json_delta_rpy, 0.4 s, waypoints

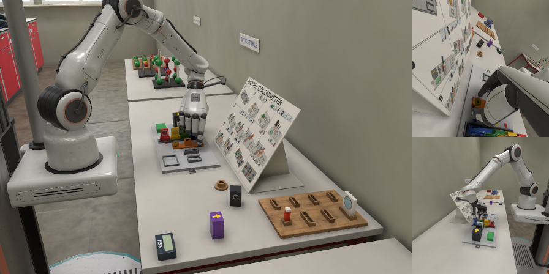R 506 210 41, -1 0 -100, -26 -96 0, 20, tips 21 37 177, 21 95 178, 9 62 106, -14 57 94, -30 55 85. Base. Camera 245 -1022 592, 21 89 -40, 97 -23 -1

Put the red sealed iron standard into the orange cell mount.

{"arm": {"position": {"x": 0.6, "y": -2.2, "z": 35.3}, "thumb": {"thumb_x": 0.2, "thumb_y": -0.2, "thumb_z": 0.0}, "index": {"index_x": -0.4, "index_y": 0.5, "index_z": 0.0}, "middle": {"middle_x": -0.3, "middle_y": -0.2, "middle_z": 0.4}, "ring": {"ring_x": -0.2, "ring_y": 0.6, "ring_z": -0.6}, "little": {"little_x": 0.5, "little_y": 0.0, "little_z": 0.0}}, "base": {"forward": 0.0, "left": -0.1, "turn_left": 0.0}}
